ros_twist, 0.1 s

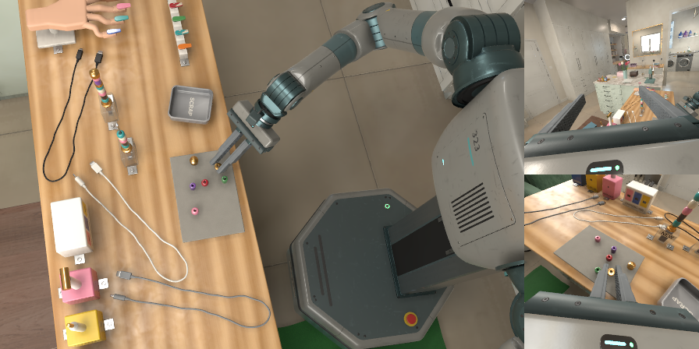R 538 -222 844, 61 38 -69, 52 -85 0, 17. L 633 274 1283, 60 -80 -7, -80 -60 0, 128. Base. Camera 602 218 2115, -12 -30 -95, -99 13 9

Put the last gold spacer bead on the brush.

right_twist: {linear: {x: 0.060, y: -0.016, z: 0.213}, angular: {x: 0.00, y: 0.00, z: -0.12}}
right_gripper: {position: 0.000}
left_twist: {linear: {x: 0.000, y: 0.000, z: 0.000}, angular: {x: 0.00, y: 0.00, z: 0.00}}
left_gripper: {position: 0.128}
cmd_vel: {linear: {x: 0.000, y: 0.000}, angular: {z: 0.00}}
